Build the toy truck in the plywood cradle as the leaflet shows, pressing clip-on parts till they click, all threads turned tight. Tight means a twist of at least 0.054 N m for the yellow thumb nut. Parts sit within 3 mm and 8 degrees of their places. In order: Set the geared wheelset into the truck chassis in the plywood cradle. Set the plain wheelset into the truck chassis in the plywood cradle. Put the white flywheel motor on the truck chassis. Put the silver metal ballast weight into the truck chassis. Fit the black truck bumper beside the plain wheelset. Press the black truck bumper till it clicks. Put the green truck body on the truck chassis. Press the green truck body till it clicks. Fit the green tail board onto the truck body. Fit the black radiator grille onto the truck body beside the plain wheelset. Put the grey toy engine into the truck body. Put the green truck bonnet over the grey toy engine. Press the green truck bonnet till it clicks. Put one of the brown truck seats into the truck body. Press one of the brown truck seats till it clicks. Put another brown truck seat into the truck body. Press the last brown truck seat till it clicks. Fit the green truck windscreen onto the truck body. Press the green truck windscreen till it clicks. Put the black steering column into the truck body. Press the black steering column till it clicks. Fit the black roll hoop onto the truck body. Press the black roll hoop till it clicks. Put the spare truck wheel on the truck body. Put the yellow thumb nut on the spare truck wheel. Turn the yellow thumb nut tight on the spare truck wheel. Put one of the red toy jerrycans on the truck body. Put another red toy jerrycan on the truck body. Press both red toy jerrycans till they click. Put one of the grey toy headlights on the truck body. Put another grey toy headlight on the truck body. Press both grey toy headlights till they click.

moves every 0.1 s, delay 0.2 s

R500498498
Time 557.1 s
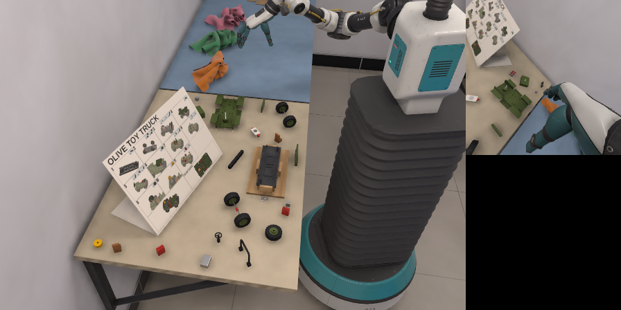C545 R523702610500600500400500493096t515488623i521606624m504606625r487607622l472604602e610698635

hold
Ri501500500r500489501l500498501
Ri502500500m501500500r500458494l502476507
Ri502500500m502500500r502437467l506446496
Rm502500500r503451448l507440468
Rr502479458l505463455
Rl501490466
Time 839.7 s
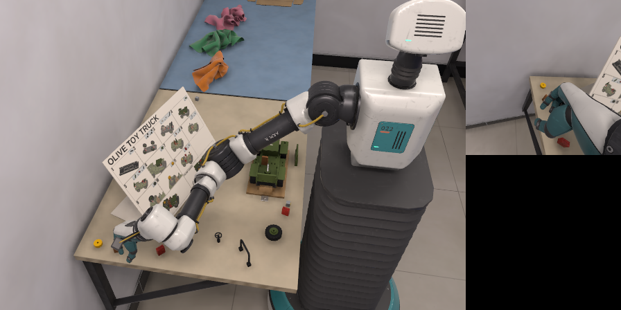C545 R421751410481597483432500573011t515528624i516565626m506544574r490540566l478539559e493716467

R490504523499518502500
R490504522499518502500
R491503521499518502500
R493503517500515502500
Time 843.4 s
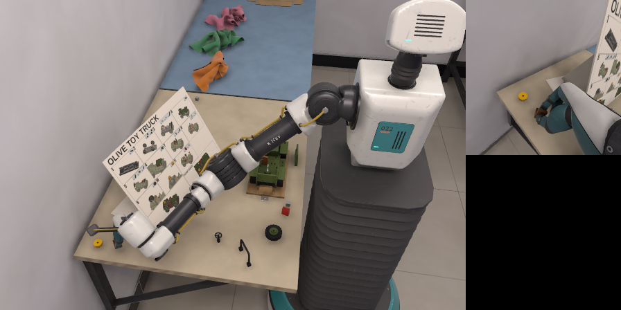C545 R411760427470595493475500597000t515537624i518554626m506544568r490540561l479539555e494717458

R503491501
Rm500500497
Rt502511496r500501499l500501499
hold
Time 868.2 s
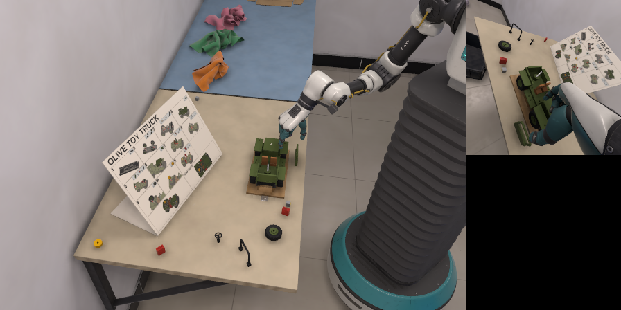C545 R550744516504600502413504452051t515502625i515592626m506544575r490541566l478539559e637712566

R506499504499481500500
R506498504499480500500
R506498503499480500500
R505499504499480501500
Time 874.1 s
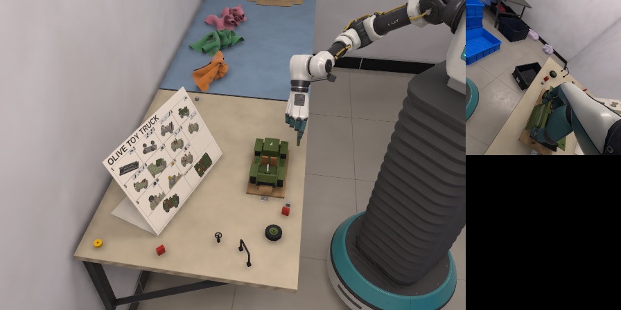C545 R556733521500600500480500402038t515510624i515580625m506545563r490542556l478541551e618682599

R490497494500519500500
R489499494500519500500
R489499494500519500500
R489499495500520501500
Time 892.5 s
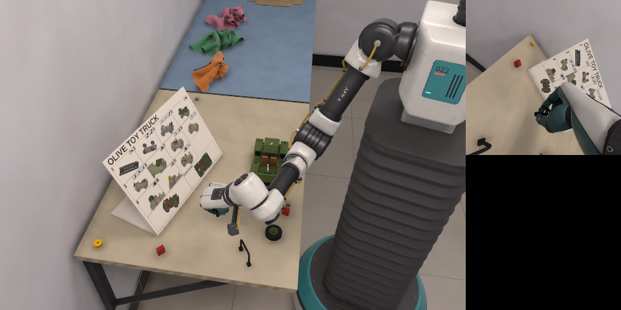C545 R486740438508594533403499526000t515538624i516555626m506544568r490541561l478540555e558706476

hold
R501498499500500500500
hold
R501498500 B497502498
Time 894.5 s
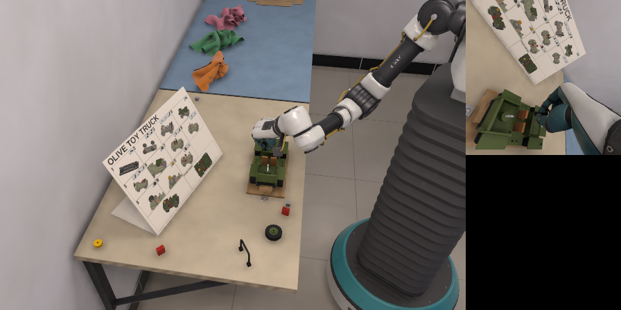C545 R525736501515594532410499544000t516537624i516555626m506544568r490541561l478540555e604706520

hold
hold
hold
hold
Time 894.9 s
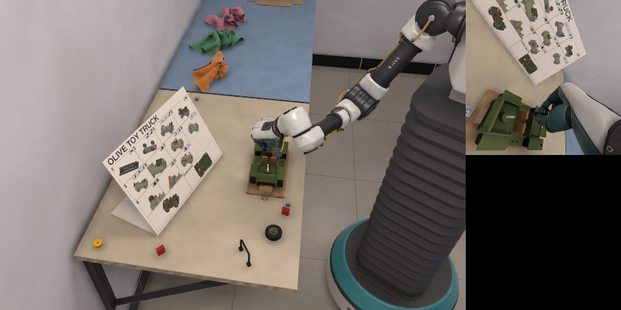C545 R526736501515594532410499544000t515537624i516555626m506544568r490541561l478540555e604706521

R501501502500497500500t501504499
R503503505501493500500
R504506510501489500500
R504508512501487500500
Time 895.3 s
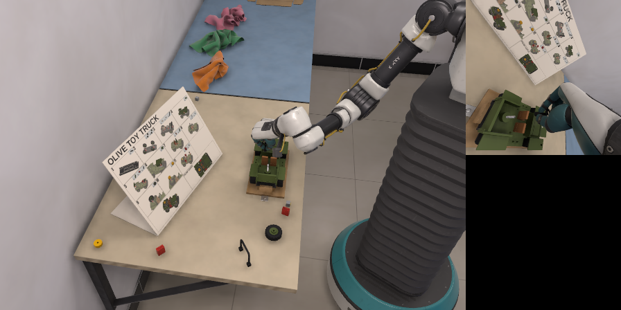C545 R525736501515594532410499543000t515537624i516555626m506544568r490541561l478540555e605707521

R503509512501486500500
R503510511501487500500
R503513507500491500500
R502515503
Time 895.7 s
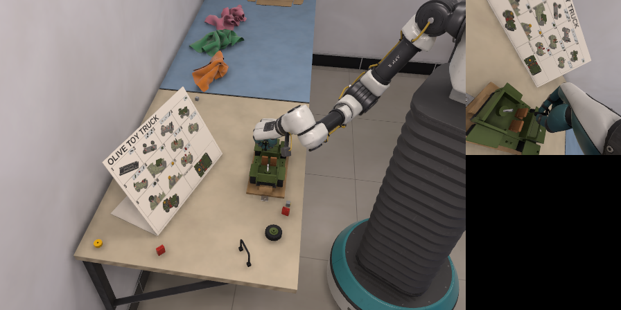C545 R526740505509593536404499527000t515537624i516555626m506544568r490541561l478540555e608708530

R501510500500499501500
hold
hold
hold
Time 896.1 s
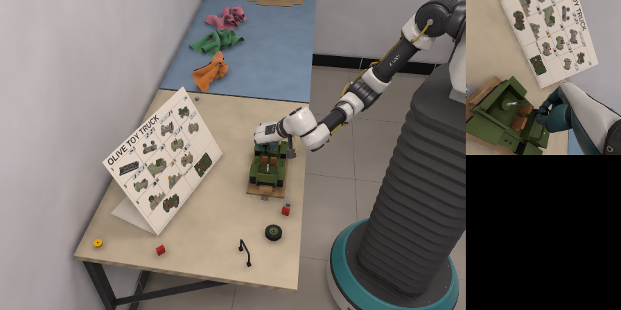C545 R527745507506593536402499519000t515537624i516555626m506544568r490541561l478540555e611709535

R501498500500499500500
R501499500
R501505500
R501511500
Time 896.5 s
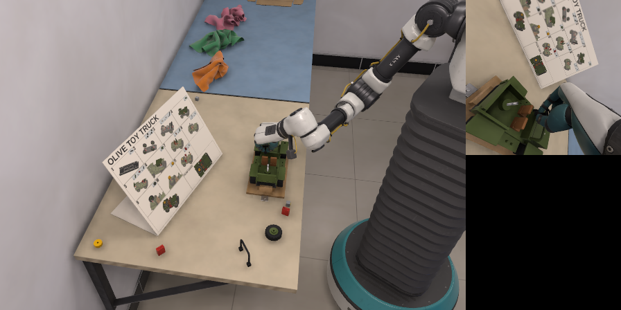C545 R527745507505593537402498519000t515537624i516555626m506544568r490541561l478540555e611709535

R502515502
R502514503
R502508502t502504499
R501502501
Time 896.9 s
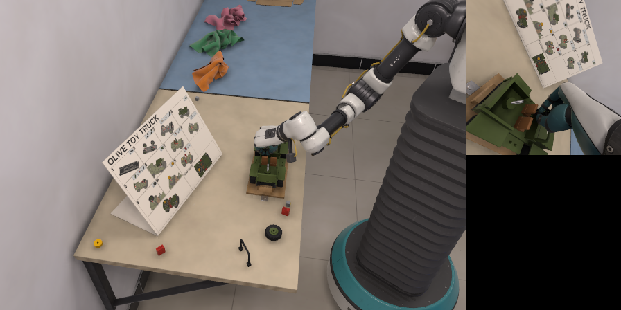C545 R527750508505593537402498518000t515537624i516555626m506544568r490541561l478540555e612709535

hold
hold
hold
R501498499501500500500
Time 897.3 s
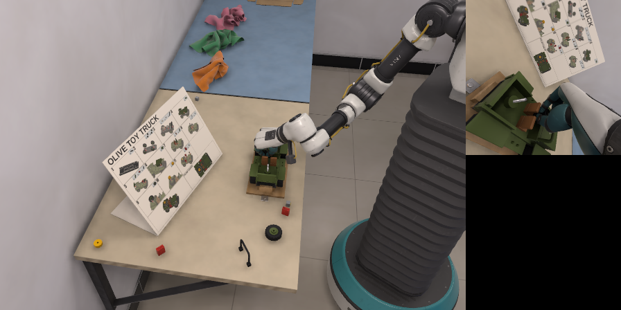C545 R527752508505593537402498518000t516537625i516555626m506544568r490541561l478540555e613710535

R501499499502500500500
R501499499502500499500
R501500499502500499500
R501502499
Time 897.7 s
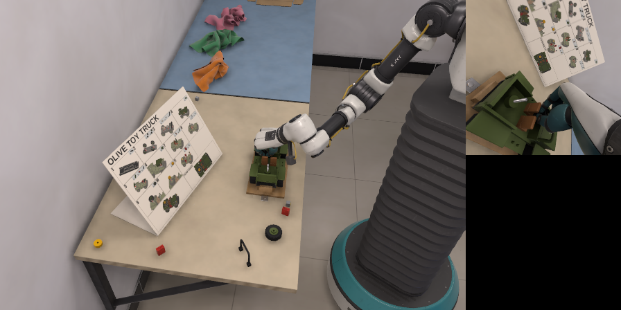C545 R527752508506592538402499518000t516537625i516555626m506544568r490541561l478540555e613710534

R501505499
R501504500
hold
hold
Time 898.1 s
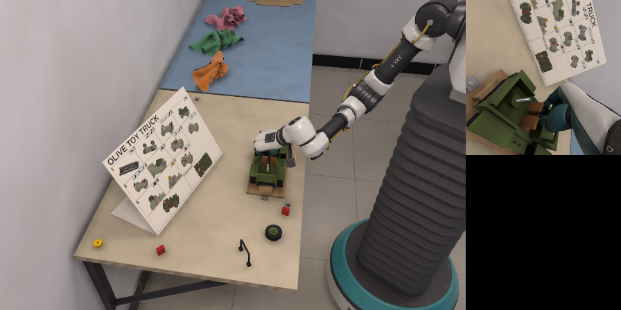C545 R527754508506592539402499518000t516537625i516555626m506544568r490541561l478540555e613710533

hold
Rt500502499i500498499
Rt499500500i500499500
Rt500498500i500502500
Rt501496500i500504500
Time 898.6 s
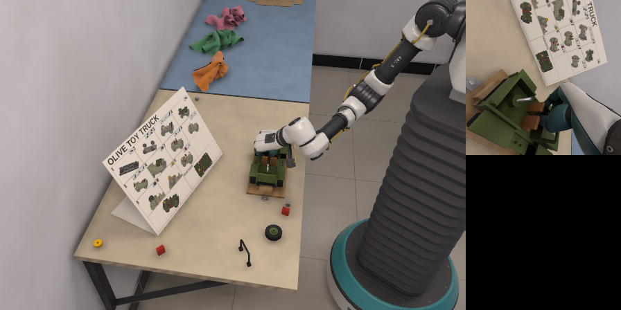C545 R527754508506592539402499518000t516537624i516556626m506544568r490541561l478540555e613710533

Rt500489500i499511500m500500502r500500501l500500501
Rt500488500i499514500r500500502l500500502
Rt499491500i499510500m500499503r500499503
Rt499496500m500499503r500499504l500500502
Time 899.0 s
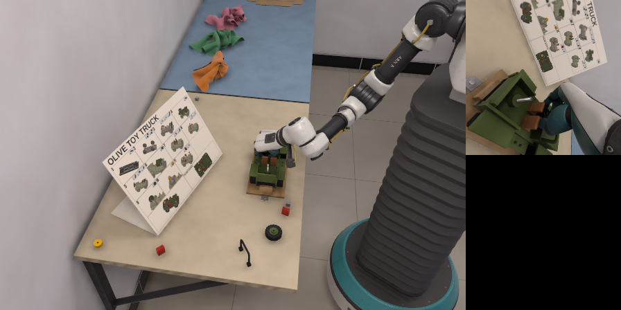C545 R527754508506592539402499518012t516527625i516566626m507543570r490541562l478540556e613710533

Rt499499500m500500502
Rm500501502r500500504
Rl501500501
Rm500501502
hold
Rl500499501
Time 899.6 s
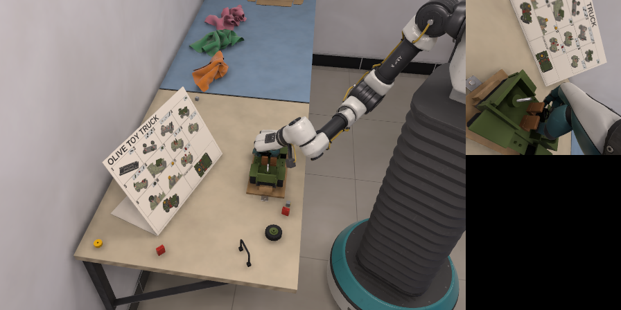C545 R527754508506592539402499518019t515523625i515570626m507544574r490540567l479540559e613710533

Rr500501501
R501498500
R501489500
R501480500
R501477500497500501500r500500499
R503481500494500501500
R506488500491500501500
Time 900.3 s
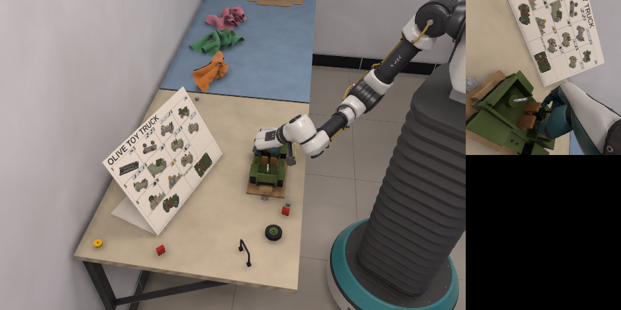C545 R527750508506592539402499518019t515524625i515570626m507544574r490541568l478539559e612710534

R507494500488500502500
R508498501487500502500
R508498501487500502500
R508498501486500502500
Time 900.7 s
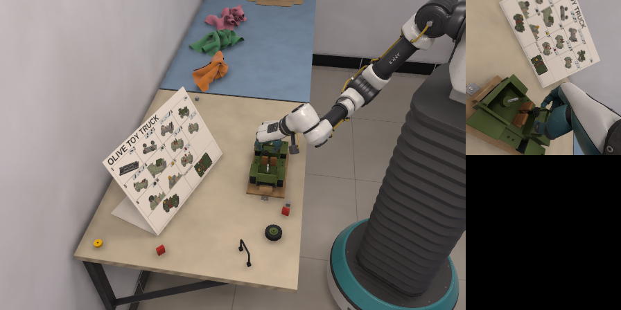C545 R529746508504596528402499518019t515524625i515570626m507544574r490541567l478539559e612708542

R508498500486500501500
R507499500488500501500
R506501500490500501500
R505506500
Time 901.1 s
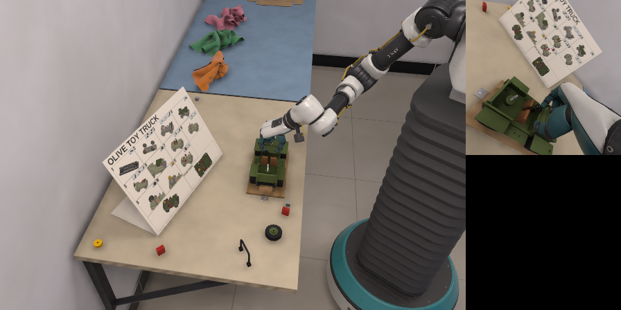C545 R532746508501600510402499519019t515524625i515570626m507544574r490541567l478539559e613703555

R504509499
R502511498
R502513499
R502513500
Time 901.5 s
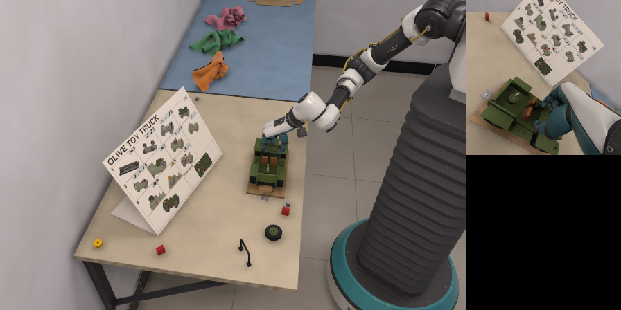C545 R533747507499600501402499519018t515524625i515570625m507544574r490541567l478539559e615701561

hold
hold
R501505501
R501498501
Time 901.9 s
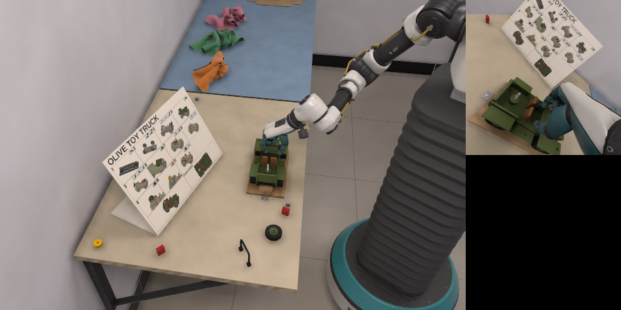C545 R533748507497600501402497518018t515524625i515569625m507544575r490541567l478539559e615702560

R500489501
R500481500
R501477499
R502480499
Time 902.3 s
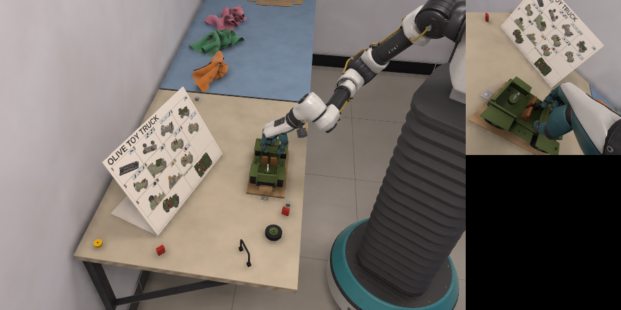C545 R533747508500600501402499519019t515524625i515570626m507544575r490541567l478539559e614701562

R501487499500500500500
hold
hold
hold
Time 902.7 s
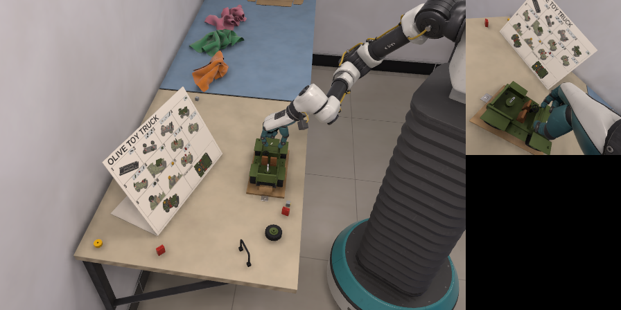C545 R533740508500600501402500519019t515524625i515570626m507544575r490541567l478539559e610696565

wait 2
R501499498
hold
R500499498
hold
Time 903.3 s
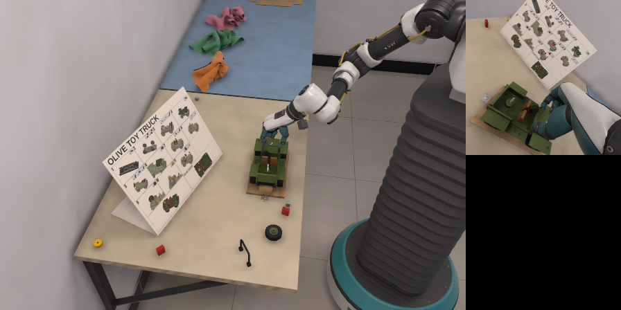C545 R533740507500600501402500519019t515524625i515570626m507544575r490541567l478539559e610697565

hold
hold
R503498494500496500500t500489500i500511500
R505498487500492500500t500477500i500522500
R508499480500487500500
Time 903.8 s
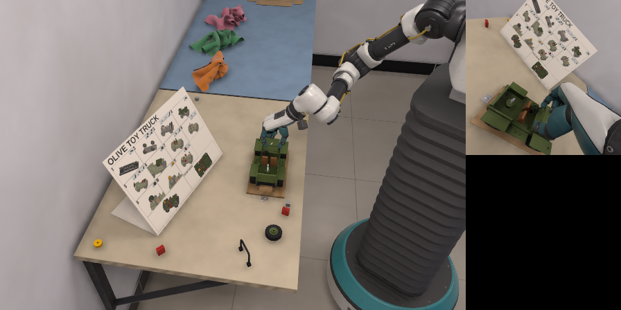C545 R533740507500600501402500518019t515523625i515571626m507544575r490541567l478539559e610697564

R509499475500484500500
R510498472500481500500
R510498471500480500500i500501500
R510499471500480500500
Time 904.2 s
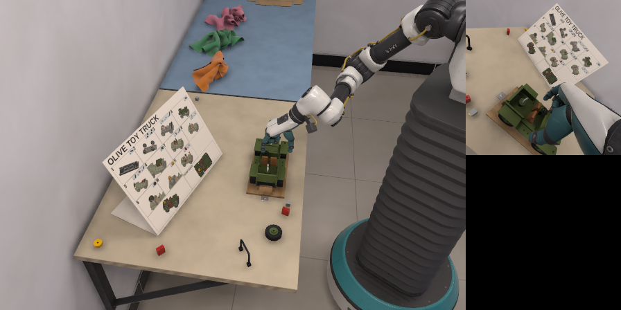C545 R536740499500600501400500500052t515501625i515592626m507544575r490541567l478539559e612700561

R510499471499481500500
R510499472499481500500
R510499472500481500500
R511498471500481500500
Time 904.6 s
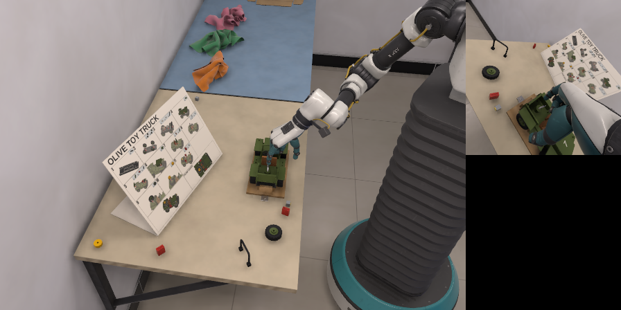C545 R539740488500600500404500473053t515500625i515593626m507544575r490541567l478539559e615704555

R511499471500481500500
R511499472499480500500
R510499472499481500500
R510498473500481500500
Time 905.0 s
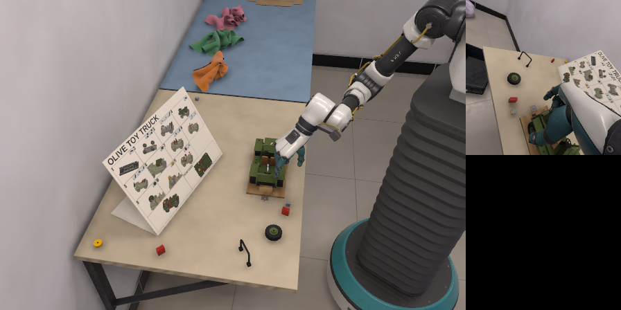C545 R543740476500600501415500448053t515500625i515593626m507544575r490541567l478539559e617708547

R509498474500482500500
R508499479500485500500
R506499484500490500500
R504498491500495500500
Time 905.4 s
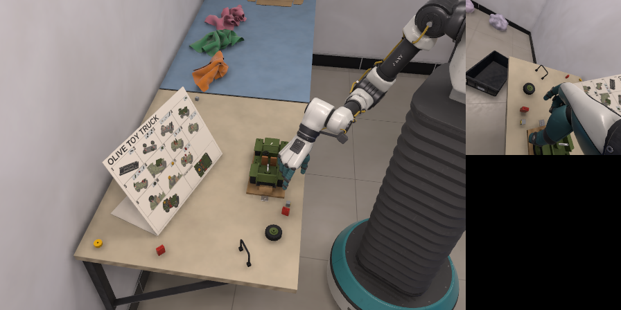C545 R546739466499600500431500427053t515500625i515593626m507544575r490541567l478539559e617710539

hold
R501499500
hold
hold
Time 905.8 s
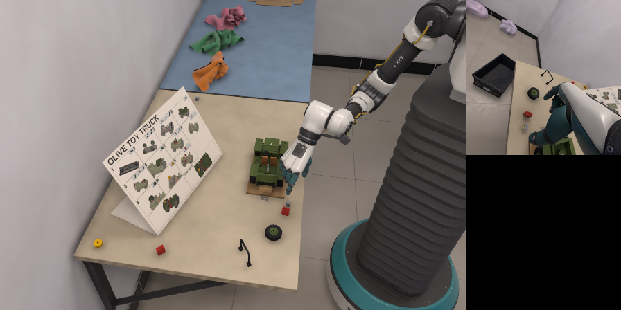C545 R547739463500600500436500423053t515500625i515593626m507544575r490541567l478539559e617711535

hold
hold
R501499500
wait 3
B502498500
B508490500
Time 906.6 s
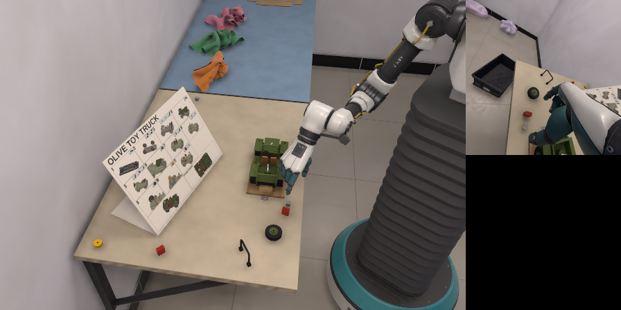C545 R547740463500600500436500423053t515500625i515593626m507544575r490541567l478539559e617711536

B517480500
B526470501
B534461501
B539454501
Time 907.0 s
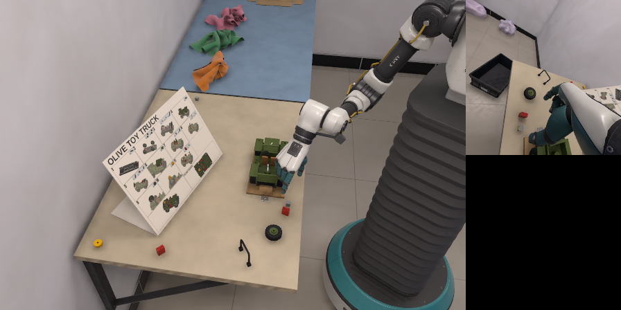C545 R541739463499600500436500423053t515500625i515593626m507544575r490541567l478539559e612711536

B541452501
B542451501
B539454501
B534460501
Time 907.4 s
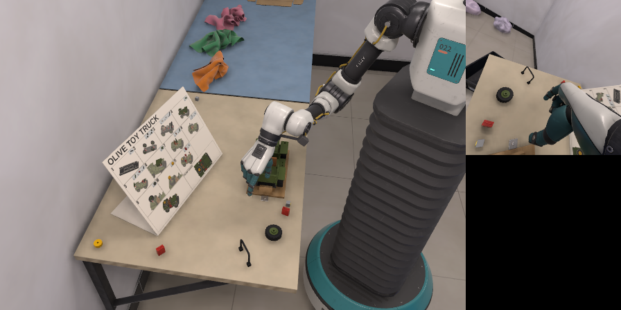C545 R514740463500600500436500423053t515500625i515593626m507544575r490541567l478539559e588711536

B529467501
B521476500
B512486500
hold
